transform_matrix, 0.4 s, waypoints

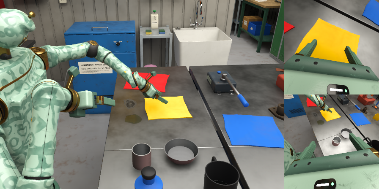R 384 -138 1212, 43 71 -56, 90 -31 30, 110. L 655 413 928, 74 20 -65, 26 -97 0, 92. Camera 530 -854 1634, 1 88 -47, 100 -2 -2
right matrix: -0.044 0.902 0.429 0.384 0.633 -0.307 0.710 -0.138 0.773 0.303 -0.558 1.212; gripper: 0.110
left matrix: 0.626 0.259 0.735 0.655 0.165 -0.966 0.199 0.413 0.762 -0.004 -0.648 0.928; gripper: 0.092

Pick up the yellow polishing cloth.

right matrix: -0.044 0.902 0.429 0.384 0.633 -0.307 0.711 -0.138 0.773 0.303 -0.558 1.212
left matrix: 0.634 0.268 0.726 0.654 0.173 -0.963 0.205 0.412 0.754 -0.004 -0.657 0.927
